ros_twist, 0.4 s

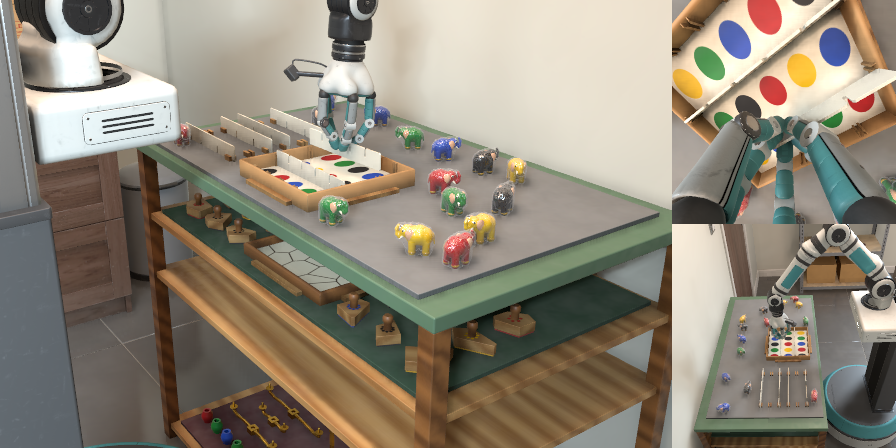R 541 39 78, -9 1 -100, 100 0 -9, 12, tips 0 -11 146, 8 -2 149, 8 13 146, -9 13 146, -9 -2 148. Base. Camera -309 -1164 522, 53 76 -38, 82 -57 0

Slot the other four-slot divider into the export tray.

twist: {linear: {x: 0.000, y: 0.001, z: -0.021}, angular: {x: 0.02, y: 0.02, z: 0.00}}
gripper: {position: 0.000}
thumb: {thumb_x: 0.000, thumb_y: 0.000, thumb_z: 0.000}
index: {index_x: 0.000, index_y: 0.000, index_z: 0.000}
middle: {middle_x: 0.000, middle_y: 0.000, middle_z: 0.000}
ring: {ring_x: 0.000, ring_y: 0.000, ring_z: 0.000}
little: {little_x: 0.000, little_y: 0.000, little_z: 0.000}
cmd_vel: {linear: {x: 0.000, y: 0.000}, angular: {z: 0.000}}
